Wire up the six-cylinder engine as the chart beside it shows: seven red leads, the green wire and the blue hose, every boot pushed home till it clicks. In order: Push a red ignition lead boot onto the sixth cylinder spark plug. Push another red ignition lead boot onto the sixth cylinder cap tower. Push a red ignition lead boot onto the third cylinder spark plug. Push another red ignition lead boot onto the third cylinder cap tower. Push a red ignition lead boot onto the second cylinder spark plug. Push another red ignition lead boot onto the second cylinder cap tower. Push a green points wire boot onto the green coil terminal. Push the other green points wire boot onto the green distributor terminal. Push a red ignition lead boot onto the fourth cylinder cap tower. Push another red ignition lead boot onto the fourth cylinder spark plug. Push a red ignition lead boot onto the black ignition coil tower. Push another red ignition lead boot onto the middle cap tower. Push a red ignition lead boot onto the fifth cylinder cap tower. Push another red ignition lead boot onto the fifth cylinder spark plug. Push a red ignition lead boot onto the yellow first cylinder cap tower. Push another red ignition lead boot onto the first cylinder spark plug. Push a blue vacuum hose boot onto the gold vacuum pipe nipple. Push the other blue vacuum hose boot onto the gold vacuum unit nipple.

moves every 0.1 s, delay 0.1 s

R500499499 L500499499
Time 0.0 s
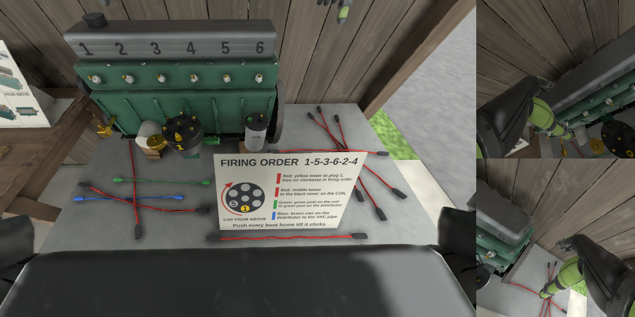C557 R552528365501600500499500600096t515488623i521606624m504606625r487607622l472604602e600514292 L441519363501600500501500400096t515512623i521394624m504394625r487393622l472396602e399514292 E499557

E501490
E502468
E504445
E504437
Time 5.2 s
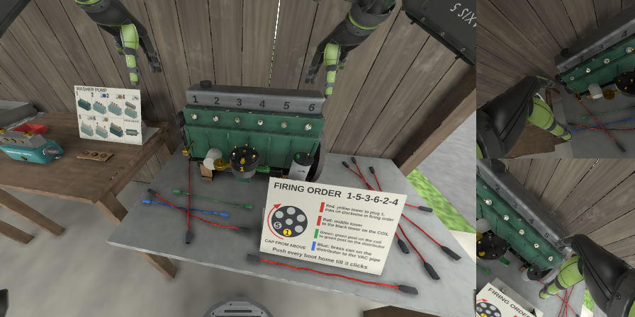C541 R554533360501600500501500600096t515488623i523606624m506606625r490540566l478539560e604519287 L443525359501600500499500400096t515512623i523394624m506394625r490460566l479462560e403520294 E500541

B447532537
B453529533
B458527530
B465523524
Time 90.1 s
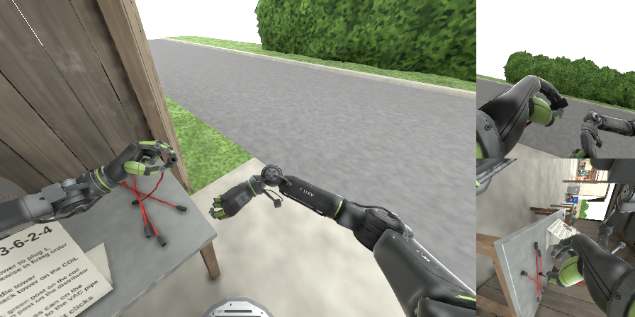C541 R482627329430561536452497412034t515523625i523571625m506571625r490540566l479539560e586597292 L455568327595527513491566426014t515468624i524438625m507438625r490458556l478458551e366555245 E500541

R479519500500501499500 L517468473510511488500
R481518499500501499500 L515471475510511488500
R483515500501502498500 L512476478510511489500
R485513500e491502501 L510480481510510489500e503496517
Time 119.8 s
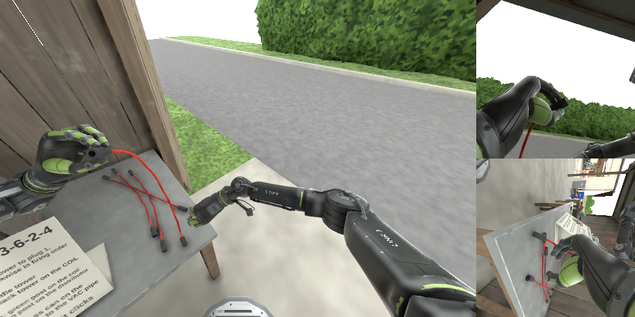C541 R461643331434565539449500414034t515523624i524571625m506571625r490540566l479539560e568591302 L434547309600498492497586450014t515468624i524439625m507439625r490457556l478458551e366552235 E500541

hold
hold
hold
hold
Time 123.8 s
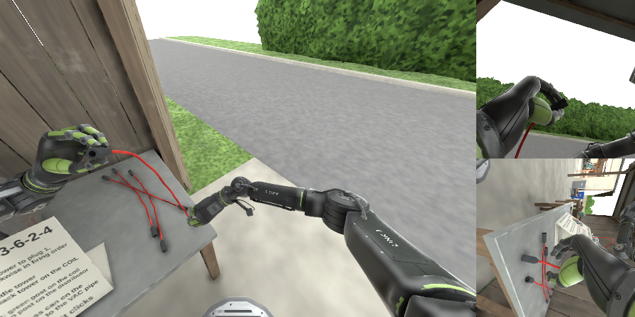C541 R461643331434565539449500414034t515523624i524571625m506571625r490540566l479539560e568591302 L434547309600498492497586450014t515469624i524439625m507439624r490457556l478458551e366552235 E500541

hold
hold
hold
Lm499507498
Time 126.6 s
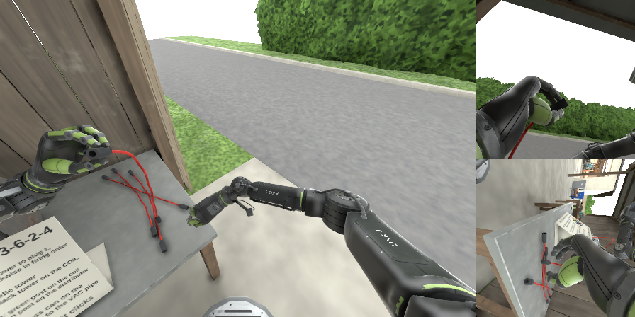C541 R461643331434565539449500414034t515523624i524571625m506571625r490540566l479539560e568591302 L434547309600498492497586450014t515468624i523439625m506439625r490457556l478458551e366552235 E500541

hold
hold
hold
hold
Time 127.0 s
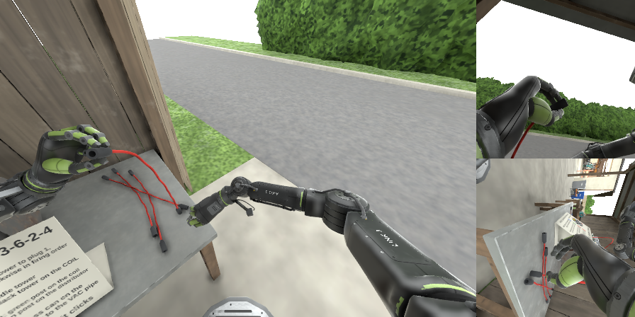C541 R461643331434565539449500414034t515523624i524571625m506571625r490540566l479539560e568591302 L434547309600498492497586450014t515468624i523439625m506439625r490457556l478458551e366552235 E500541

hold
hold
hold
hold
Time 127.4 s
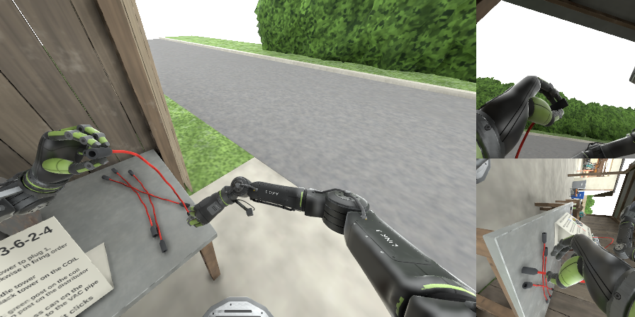C541 R461643331434565539449500414034t515523624i524571625m506571625r490540566l479539560e568591302 L434547309600498492497586450014t515468624i523439625m506439625r490457556l478458551e366552235 E500541

hold
hold
hold
hold
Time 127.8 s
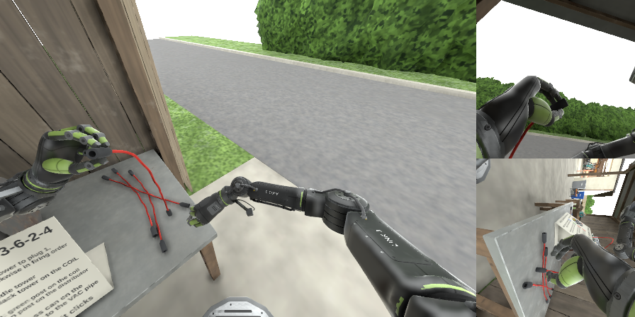C541 R461643331434565539449500414034t515523624i524571625m506571625r490540566l479539560e568591302 L434547309600498492497586450014t515468624i523439625m506439625r490457556l478458551e366552235 E500541

hold
hold
hold
hold
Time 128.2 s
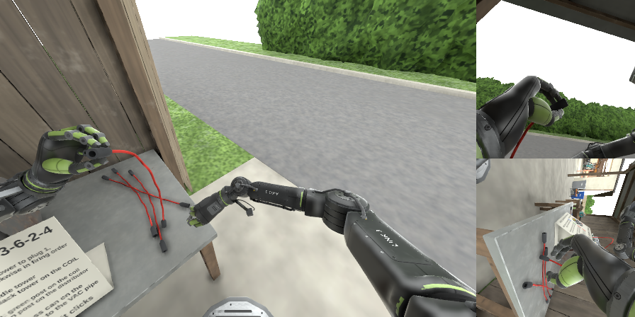C541 R461643331434565539449500414034t515523624i524571625m506571625r490540566l479539560e568591302 L434547309600498492497586450014t515468624i523439625m506439625r490457556l478458551e366552235 E500541

hold
hold
hold
hold
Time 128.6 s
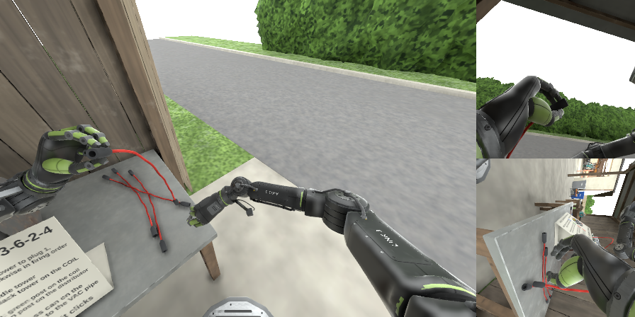C541 R461643331434565539449500414034t515523624i524571625m506571625r490540566l479539560e568591302 L434547309600498492497586450014t515468624i523439625m506439625r490457556l478458551e366552235 E500541

hold
hold
hold
hold
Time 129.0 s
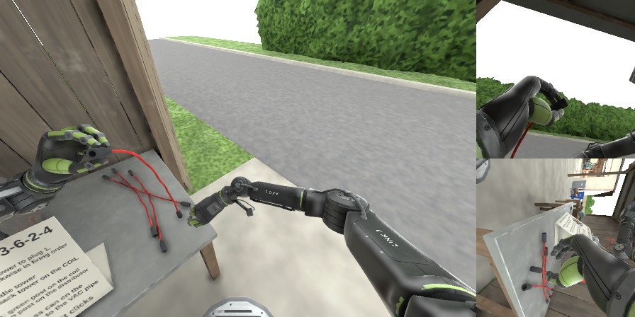C541 R461643331434565539449500414034t515523624i524571625m506571625r490540566l479539560e568591302 L434547309600498492497586450014t515468624i523439625m506439625r490457556l478458551e366552235 E500541

hold
hold
hold
hold
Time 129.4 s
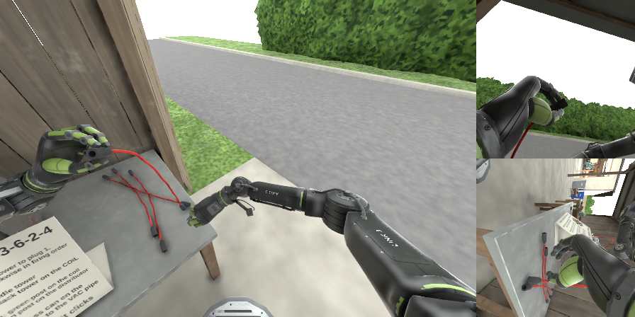C541 R461643331434565539449500414034t515523624i524571625m506571625r490540566l479539560e568591302 L434547309600498492497586450014t515468624i523439625m506439625r490457556l478458551e366552235 E500541

hold
Lt500479492i498509497m500508496
hold
hold
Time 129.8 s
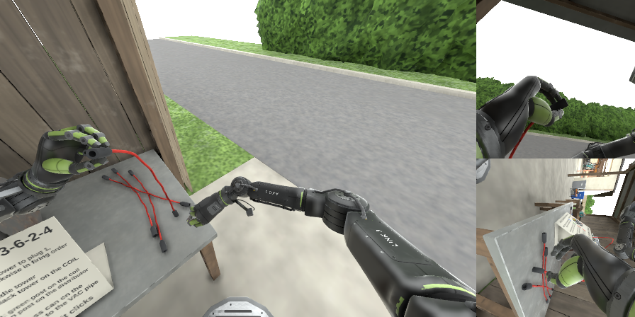C541 R461643331434565539449500414034t515523624i524571625m506571625r490540566l479539560e568591302 L434547309600498492497586450014t514468624i523439625m506439625r490457556l478458551e366552235 E500541

hold
hold
Lt502480493
hold
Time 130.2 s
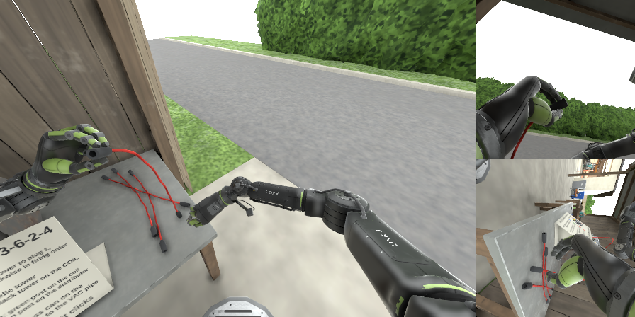C541 R461643331434565539449500414034t515523624i524571625m506571625r490540566l479539560e568591302 L434547309600498492497586450014t513468624i523439625m507438625r490457556l478458551e366552235 E500541

hold
hold
hold
hold
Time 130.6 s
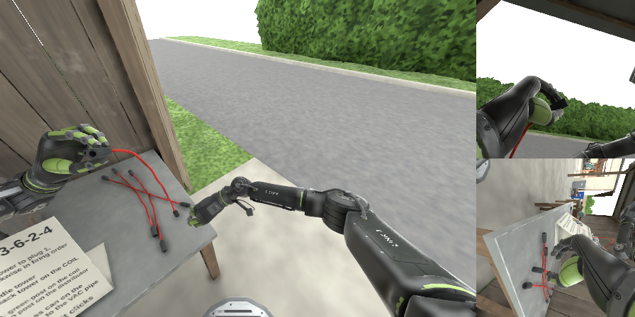C541 R461643331434565539449500414034t515523624i524571625m506571625r490540566l479539560e568591302 L434547309600498492497586450014t514468624i523439625m507438625r490457556l478458551e366552235 E500541

hold
hold
hold
hold
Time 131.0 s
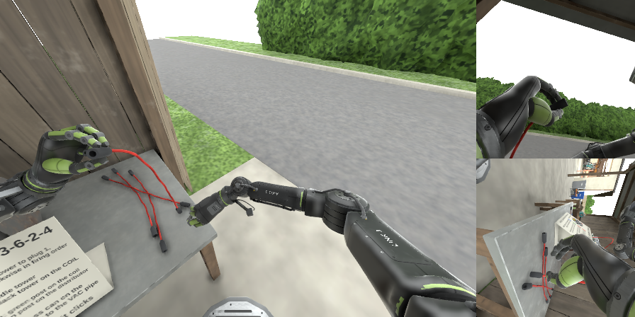C541 R461643331434565539449500414034t515523624i524571625m506571625r490540566l479539560e568591302 L434547309600498492497586450014t514468624i523439625m507439625r490457556l478458551e366552235 E500541

hold
hold
hold
hold
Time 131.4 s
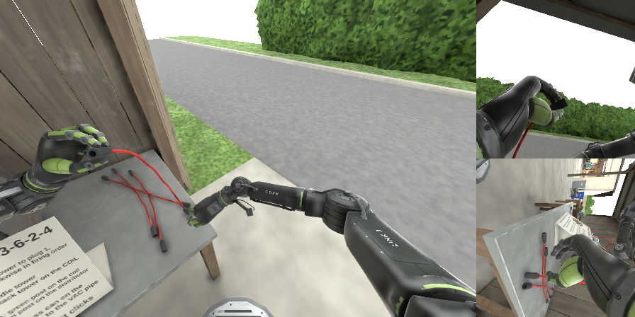C541 R461643331434565539449500414034t515523624i524571625m506571625r490540566l479539560e568591302 L434547309600498492497586450014t514468624i523439625m507439625r490457556l478458551e366552235 E500541

hold
hold
hold
hold
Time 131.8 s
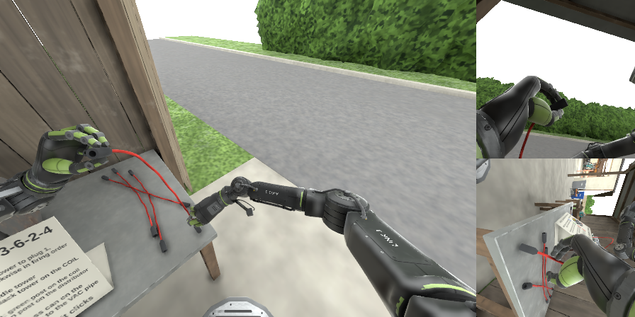C541 R461643331434565539449500414034t515523624i524571625m506571625r490540566l479539560e568591302 L434547309600498492497586450014t514468624i523439625m507439625r490457556l478458551e366552235 E500541

hold
hold
hold
hold
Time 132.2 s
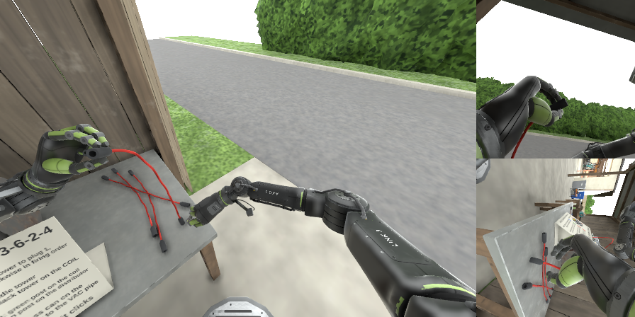C541 R461643331434565539449500414034t515523624i524571625m506571625r490540566l479539560e568591302 L434547309600498492497586450014t514468624i523439625m507439625r490457556l478458551e366552235 E500541

hold
hold
hold
hold
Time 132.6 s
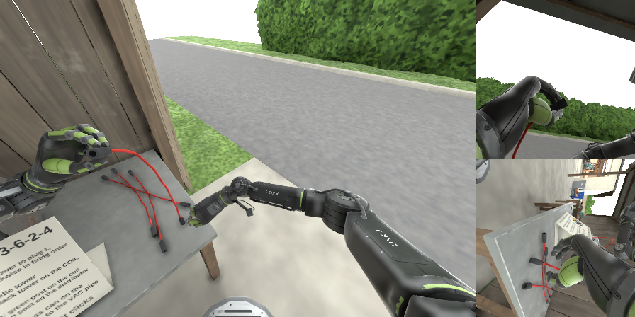C541 R461643331434565539449500414034t515523624i524571625m506571625r490540566l479539560e568591302 L434547309600498492497586450014t514468624i523439625m507439625r490457556l478458551e366552235 E500541

hold
hold
hold
hold
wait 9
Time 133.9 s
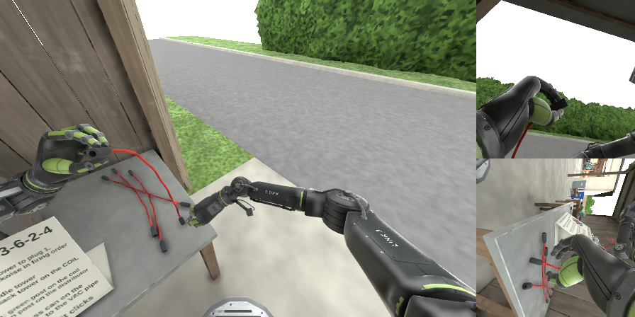C541 R461643331434565539449500414034t515523624i524571625m506571625r490540566l479539560e568591302 L434547309600498492497586450014t514468624i523439625m507439625r490457556l478458551e366552235 E500541

hold
hold
hold
hold
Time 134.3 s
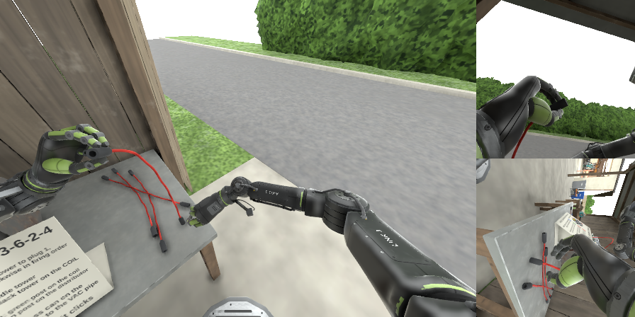C541 R461643331434565539449500414034t515523624i524571625m506571625r490540566l479539560e568591302 L434547309600498492497586450014t514468624i523439625m507439625r490457556l478458551e366552235 E500541

hold
Lt503480493i500509497
hold
R499500499501500501500
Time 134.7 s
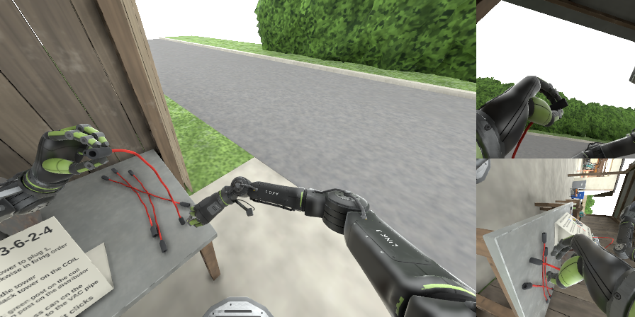C541 R461643331434565539449500414034t515523624i524571625m506571625r490540566l479539560e568591302 L434547309600498492497586450014t514468624i523439625m507439625r490457556l478458551e366552235 E500541

R491507496502503504500
R483515493504506507500
R477526492506508509500
R475533493506509509500
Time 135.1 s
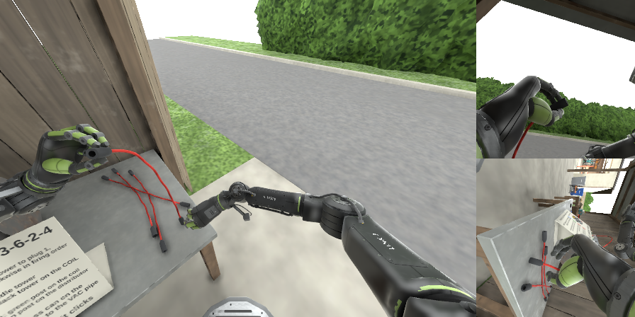C541 R457646330433560544445500416034t515523624i524571625m506571625r490540566l479539560e566596300 L434547309600498492497586450014t515468624i524439625m507439625r490457556l478458551e365552235 E500541

R477531497505508508500
R482524503505507507500
R486516506
R488510507
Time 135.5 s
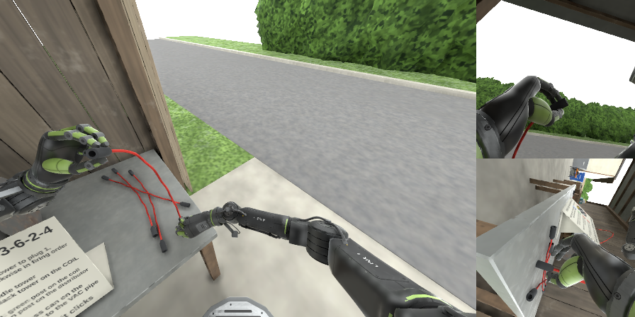C541 R447658330432548556436499423034t515523624i524571625m506571625r490540566l479539560e557610290 L434547309600498492497586450014t515468624i524439625m507439625r490457556l478458551e366552235 E500541

R490506508
R493505506
R495502504500501500500e489497502
R497501502e494496504
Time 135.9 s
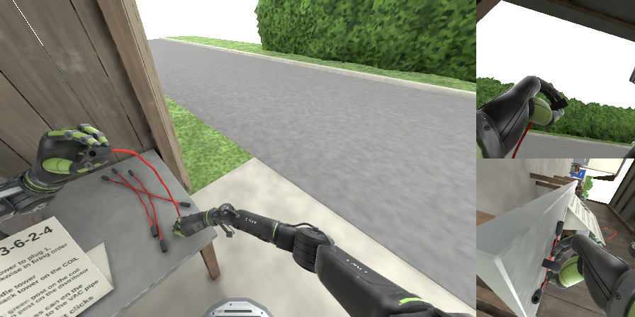C541 R443662333432547557435499424034t515523624i524571625m506571625r490540566l479539560e548611288 L434547309600498492497586450014t515468624i524439625m507439625r490457556l478458551e366552235 E500541

hold
R501499500
hold
hold
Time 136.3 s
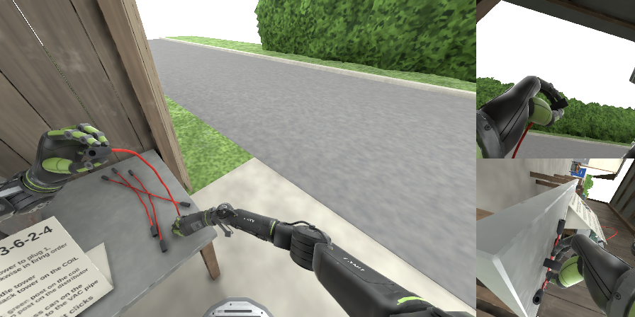C541 R441663334433547557435499424034t515523624i524571625m506571625r490540566l479539560e547610289 L434546309600498491497586450014t515468624i524439625m507439625r490457556l478458551e366552235 E500541

Rt500502500i500499500m500497500
Rt500505500i500496500m500495500
Rm500495500
Rt500504500i500496500m500495500
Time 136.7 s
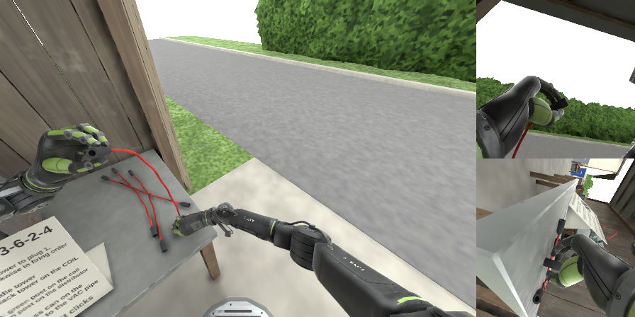C541 R442663334433547557435499424030t515525624i524570625m506568625r490540566l479539560e547610289 L434546309600498492497586450014t515468624i524439625m507439625r490457556l478458551e366552235 E500541

Rt500504500i500496500m500495500
Rt500504500i500496500m500495500
Rt499504500i500496500m500495500
Rt499499500i500496500m500499500
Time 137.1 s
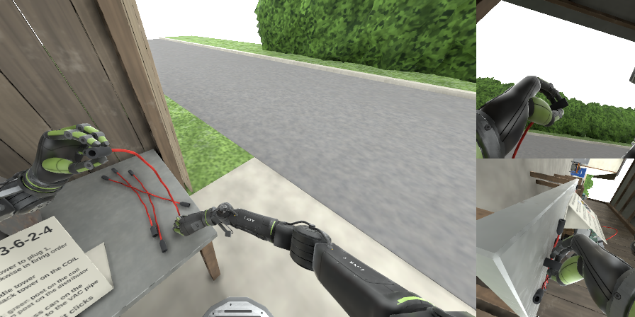C541 R442663334433547557435499424019t516530624i524565625m506562626r490540566l479539560e547610289 L434546309600498492497586450014t515468624i524439625m507439625r490457556l478458551e366552235 E500541

Ri500496501
Ri500496500
Ri500495500
Rt500503499i500498499m500498499
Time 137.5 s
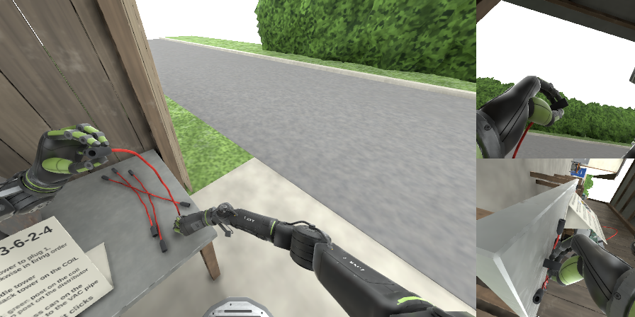C541 R442663334433547557435499424018t515528625i524560626m506562626r490540566l479539560e547610289 L434546309600498492497586450014t515468624i524439625m507439625r490457556l478458551e366552235 E500541

Rt501507499i499498499m500497499r500500498l500500498
Rr500500497
Rl500500497
Rr500500497
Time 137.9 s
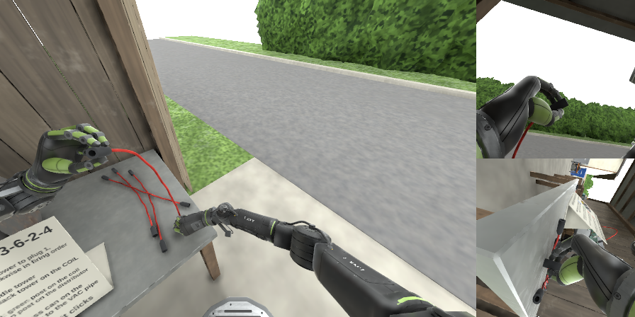C541 R442663334433547557435499424016t515529625i524560625m506561625r490540564l479539558e547610289 L434546309600498492497586450014t515468624i524439625m507439625r490457556l478458551e366552235 E500541

Rt500505499i500497499r500501498l501501498
hold
hold
hold
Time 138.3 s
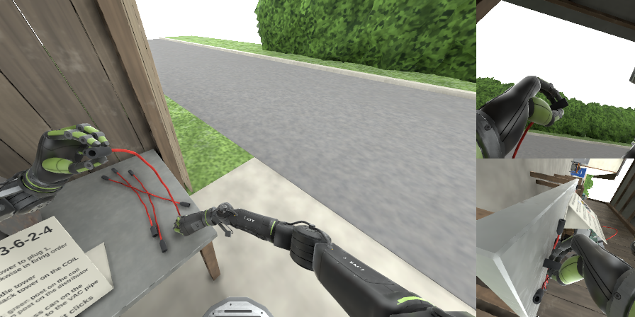C541 R442663334433547557435499424016t515529625i524560625m506561625r490541561l479540556e547610289 L434546309600498492497586450014t515468624i524439625m507439625r490457556l478458551e366552235 E500541

hold
hold
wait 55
R501498499t502512496i499495498m500494497 L502499499t503473489i498512495m499511495
R502496499t503522493i498490497m499489495r499500499l500500499 L502500499t503472488i498513495
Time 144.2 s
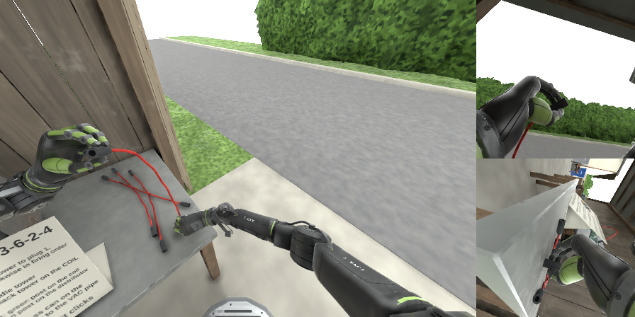C541 R442663334433547557435499424016t515530625i524559625m506561625r490541561l479540556e547610289 L434546309600498492497586450014t515468624i524439625m507439625r490457556l478458551e366552235 E500541

R505487500497500502500t504530488i497486495m499485493r499501497l500500498 L503502500503499501500t503471488i497514495m499513495
R509476500494500503500t503529488i497485495 L504504500506497502500
R515467501492500504500r500501497l500501498 L506509502510495504500
R521461501491501505500l500501498 L508515503514493506500
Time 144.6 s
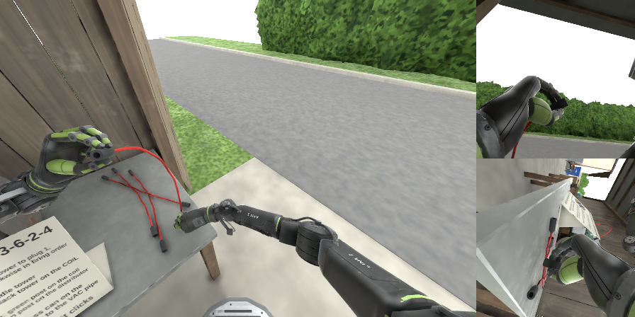C541 R444656334432548555435493425013t516532624i524559626m506560625r490542559l479540554e551609291 L435548309600501495497589455014t515467624i523439625m507439625r490457556l478458551e366553236 E500541

R526458502491501505500i497484494m499485493r500501498 L510519505516492507500
R529456502491501505500e537479512 L512520506516492507500
R531456503492502504500e537477510 L513521506516493508500
R532458503493502503500 L513521507516493508500
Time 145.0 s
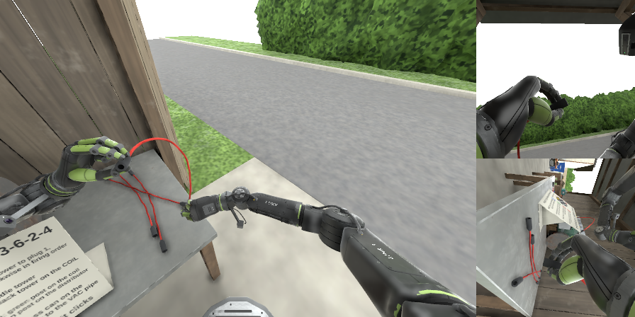C541 R455638335429551550434478428013t516532624i524559626m505559625r490543557l478541552e566602295 L439557312599510507492597476014t515467624i523439625m507439625r490457556l478458551e366556240 E500541

R532458503494502502500 L513521508516492507500
R532459503495502502500 L514520508516492507500
R532461503496502501500t501529488m500486493r500501499l500501499 L514518508516492507500
R533462503496502501500 L514516509516491507500
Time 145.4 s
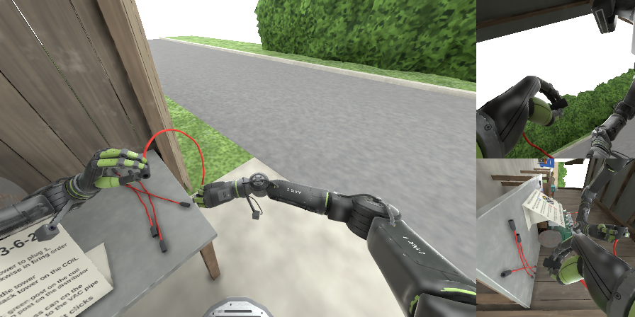C541 R469621336430553548432470433013t516532624i524559626m505559625r490543557l478541552e582591297 L444567317596517522483598499014t515467624i523439625m507439625r490457556l478458551e366560245 E500541

R533463504497503500500 L515515510516491508500
R533465504498503500500 L515513509516492508500e502504511
R532466504499503499500 L515511509515492507500
R531468504500503499500 L515509510515491507500
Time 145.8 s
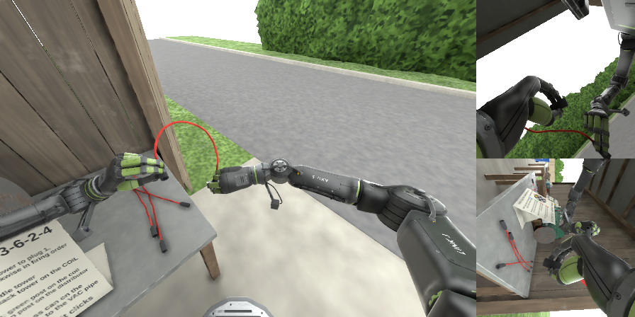C541 R483606338432555548429467438013t516532624i524559626m505559625r490543556l478542551e595580296 L450574322590520539471594519014t515467624i523439625m507439625r490457556l478458551e367563249 E500541

R529470504501503499500 L515508510515492508500
R529472504501503498500 L514506510516492508500
R529473504502504497500 L515505510516492507500
R528475504502504497500 L515503510516491507500
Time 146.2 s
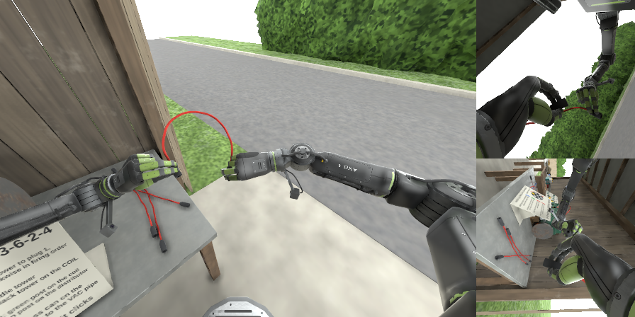C541 R496593340436556552425470441013t516532624i524559626m505559625r490543556l478542551e605570292 L455578328582518554458584536014t515467624i523439625m507439625r490457556l478458551e368565253 E500541

R527478504503504498500 L515500510515491508500
R527479504504504497500t500528488 L514498511515492508500
R525481504504504497500 L514496511516492508500
R524483505504504497500 L514495510516491507500
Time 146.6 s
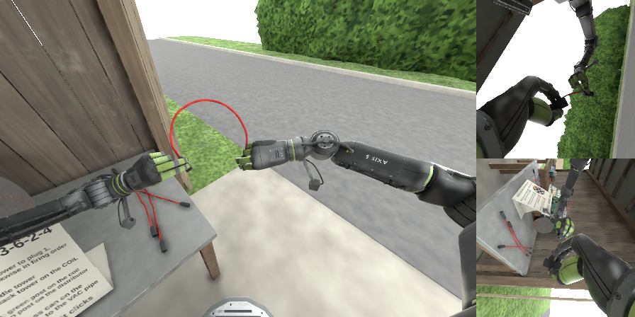C541 R507584342442556559420476444013t515532624i524559626m505559625r490543556l478542551e612562286 L461578333573513567444568547014t515467624i523439625m507439625r490457556l478458551e369568256 E500541

R523485505505505496500 L513494510515491507500
R521487504505505496500 L512493511515492508500
R520488504505504496500 L512490511515492508500
R519489504506504496500 L513488510515492508500
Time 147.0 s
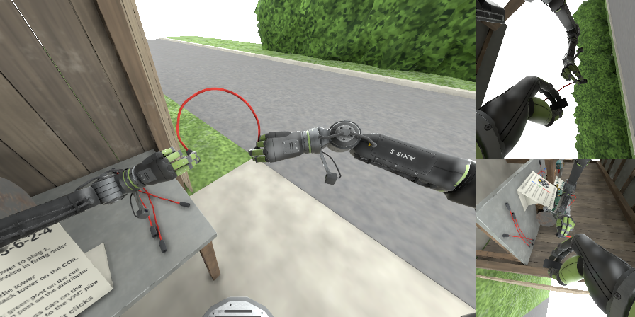C541 R517578345450555567415484449013t514531624i524558626m505560625r490543556l478542551e617557280 L466575339563503578431549553014t515467624i523439625m507439625r490457556l478458551e371570260 E500541

R518492504506504496500 L512487510515492508500m498514493
R517493504505504497500 L512486510516492507500
R516494505504503498500 L511485510516491507500e505504510
R515496505503502498500 L510484510515491508500m500513494
